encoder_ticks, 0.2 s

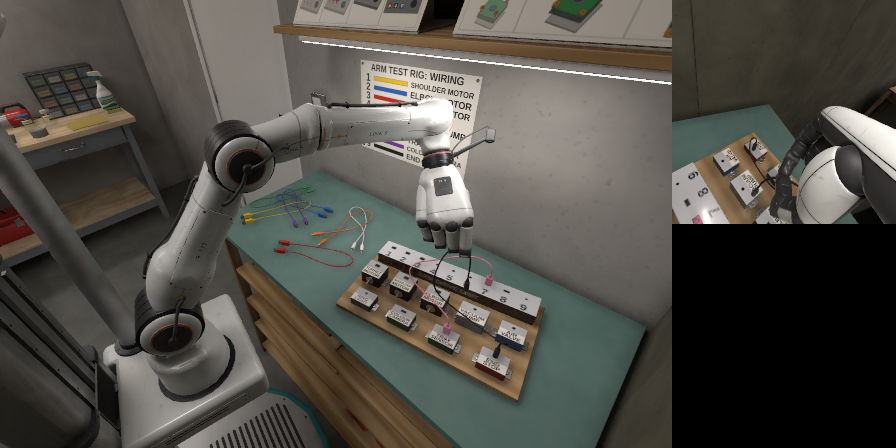R joints 4 30 70 -75 115 96, 657 -201 218, 19 -16 -97, -66 -75 0, 0, tips 24 56 155, 27 74 157, 9 64 89, -14 61 79, -31 60 72. Torso joints 504. Base. Camera 156 -547 731, 38 70 -60, 85 -52 -7
2097,2391,2844,1198,3353,3140,0,24,56,155,27,74,157,9,64,89,-14,61,79,-31,60,72,504,0,0,2048

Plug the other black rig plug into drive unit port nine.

2135,2393,2831,1229,3255,3089,0,24,62,152,28,68,153,9,64,89,-14,61,79,-31,60,72,504,0,0,2048
